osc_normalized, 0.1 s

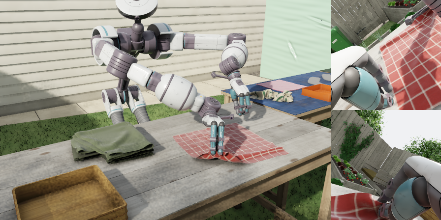R 1030 -111 858, 53 -39 -75, 61 -44 66, 0, tips 21 45 154, 31 62 155, 5 57 153. L 792 237 877, 10 0 -99, -98 14 -10, 4, tips 22 -45 154, 30 -71 155, 6 -70 154. Base. Camera 1803 -798 1383, -81 48 -33, 52 86 -2

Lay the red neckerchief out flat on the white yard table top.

[-0.002, 0.000, 0.003, -0.012, -0.014, 0.006, 1.00, 0.000, 0.000, 0.000, 0.000, 0.000, 0.000, 0.000, 0.000, 0.000, 0.000, 0.000, 0.000, 0.000, 0.000, 0.000, 0.92, 0.000, 0.000, 0.000, 0.000, 0.000, 0.000, 0.000, 0.000, 0.000, 0.000, 0.000, 0.000]
